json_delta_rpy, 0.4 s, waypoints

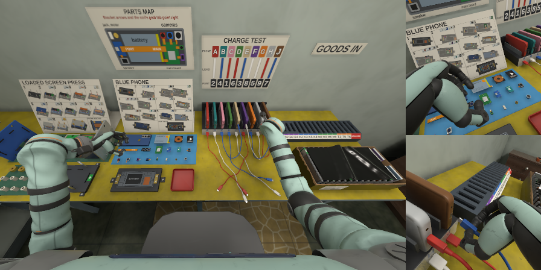R 568 -368 875, 50 6 -87, 9 -100 -2, 0, tips 17 30 91, 16 45 92, 5 38 52. L 377 285 1013, 3 -57 -82, -100 -4 0, 14, tips 14 -21 91, 14 -58 91, 6 -37 62. Base. Head 0 49. Camera 98 0 1442, 62 0 -79, 0 -100 0

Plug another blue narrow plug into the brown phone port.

{"right": {"position": {"x": 2.6, "y": -0.6, "z": 0.4}, "rotation": {"roll": -4.9, "pitch": 5.1, "yaw": 5.9}, "thumb": {"thumb_x": 0.1, "thumb_y": 8.1, "thumb_z": -4.0}, "index": {"index_x": 2.0, "index_y": -8.0, "index_z": -5.0}, "middle": {"middle_x": 0.0, "middle_y": 0.2, "middle_z": -0.3}}, "left": {"position": {"x": 0.4, "y": 0.2, "z": -0.2}, "rotation": {"roll": -0.1, "pitch": 0.0, "yaw": 0.0}, "grip": 0.18, "thumb": {"thumb_x": 0.0, "thumb_y": 0.1, "thumb_z": 0.0}, "index": {"index_x": 0.0, "index_y": -0.1, "index_z": 0.0}, "middle": {"middle_x": 0.0, "middle_y": -0.1, "middle_z": 0.0}}, "base": {"forward": 0.0, "left": -0.1, "turn_left": 0.0}}
